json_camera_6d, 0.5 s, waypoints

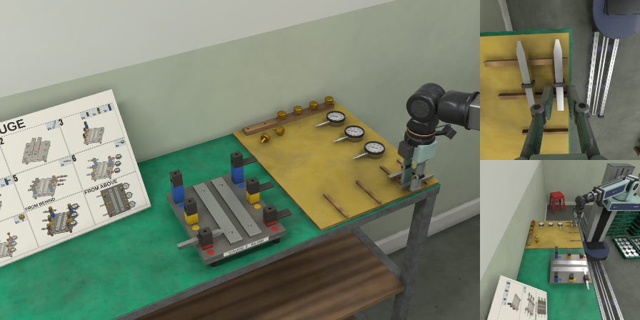R 426 52 1397, 3 80 60, 46 52 -72, 22. Base. Camera 926, -3 -80 -60
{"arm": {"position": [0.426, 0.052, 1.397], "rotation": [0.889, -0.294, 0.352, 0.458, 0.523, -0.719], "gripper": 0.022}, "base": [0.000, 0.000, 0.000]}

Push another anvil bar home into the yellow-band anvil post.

{"arm": {"position": [0.424, 0.028, 1.378], "rotation": [0.889, -0.294, 0.352, 0.458, 0.524, -0.718], "gripper": 0.000}, "base": [0.000, 0.000, 0.000]}
